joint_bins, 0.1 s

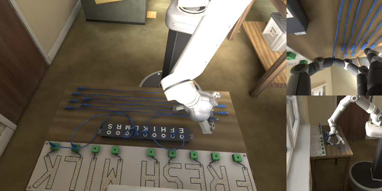R joints -27 49 -27 109 46 78 104, 501 213 49, -24 59 -77, -97 -20 15, 3, tips 0 -16 159, 30 96 175, 0 10 161, -30 99 175. Torso joints 767. Base. Camera 892 53 645, -54 -19 -82, -35 94 2

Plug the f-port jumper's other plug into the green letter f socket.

123 121 125 129 123 128 135 0 128 128 128 128 128 128 128 128 128 128 128 128 128 128 128 128
